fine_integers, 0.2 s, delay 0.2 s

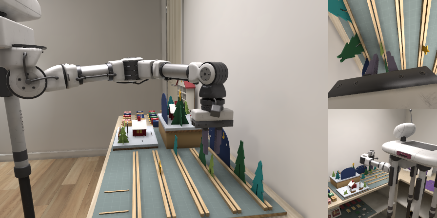R 796 -156 96, 0 0 -100, -100 1 0, 24. Base. Camera 571 -772 334, 13 98 -17, 99 -14 -1
79609,-15592,9598,-22099,22326,-41,2375,0,0,0

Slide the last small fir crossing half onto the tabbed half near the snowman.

79628,-15687,6905,-22095,22331,-45,2375,5,0,0
